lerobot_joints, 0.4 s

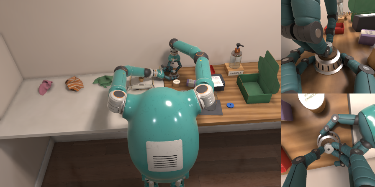R joints 111 37 -88 48 103 -85 -45, 647 -138 57, -1 -1 -100, 19 98 -1, 16, tips 0 -17 145, 12 16 146, -12 16 146. L joints 104 27 -114 55 -134 -32 -45, 644 -130 19, 24 -92 -31, -97 -21 -14, 79, tips 0 41 146, 12 -69 147, -12 -40 146. Torso joints 432. Base. Camera -953 38 1216, 76 5 -65, 0 -100 -8
{"right_j1.pos": 110.5, "right_j2.pos": 36.7, "right_j3.pos": -87.8, "right_j4.pos": 48.0, "right_j5.pos": 102.8, "right_j6.pos": -84.7, "right_j7.pos": -45.0, "right_grip.pos": 13, "right_thumb_x.pos": 0.0, "right_thumb_y.pos": -17.1, "right_thumb_z.pos": 144.6, "right_index_x.pos": 11.5, "right_index_y.pos": 16.3, "right_index_z.pos": 145.6, "right_middle_x.pos": -11.5, "right_middle_y.pos": 15.6, "right_middle_z.pos": 145.8, "left_j1.pos": 104.2, "left_j2.pos": 26.7, "left_j3.pos": -113.8, "left_j4.pos": 55.3, "left_j5.pos": -134.0, "left_j6.pos": -31.9, "left_j7.pos": -45.4, "left_grip.pos": 62, "left_thumb_x.pos": 0.0, "left_thumb_y.pos": 41.1, "left_thumb_z.pos": 146.1, "left_index_x.pos": 11.5, "left_index_y.pos": -69.1, "left_index_z.pos": 146.8, "left_middle_x.pos": -11.5, "left_middle_y.pos": -39.9, "left_middle_z.pos": 146.1, "t1.pos": 432.0, "forward.pos": 0.0, "left.pos": 0.0, "turn_left.pos": 0.0}

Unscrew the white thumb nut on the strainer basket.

{"right_j1.pos": 109.5, "right_j2.pos": 35.8, "right_j3.pos": -84.8, "right_j4.pos": 46.4, "right_j5.pos": 100.4, "right_j6.pos": -86.3, "right_j7.pos": -97.3, "right_grip.pos": 1, "right_thumb_x.pos": 0.0, "right_thumb_y.pos": -2.6, "right_thumb_z.pos": 138.7, "right_index_x.pos": 11.5, "right_index_y.pos": 5.7, "right_index_z.pos": 142.0, "right_middle_x.pos": -11.5, "right_middle_y.pos": 4.4, "right_middle_z.pos": 141.8, "left_j1.pos": 103.9, "left_j2.pos": 26.2, "left_j3.pos": -113.8, "left_j4.pos": 54.9, "left_j5.pos": -134.2, "left_j6.pos": -31.7, "left_j7.pos": -45.7, "left_grip.pos": 50, "left_thumb_x.pos": 0.0, "left_thumb_y.pos": 31.1, "left_thumb_z.pos": 145.1, "left_index_x.pos": 11.5, "left_index_y.pos": -69.0, "left_index_z.pos": 146.9, "left_middle_x.pos": -11.5, "left_middle_y.pos": -34.9, "left_middle_z.pos": 147.1, "t1.pos": 431.7, "forward.pos": 0.0, "left.pos": 0.0, "turn_left.pos": 0.0}
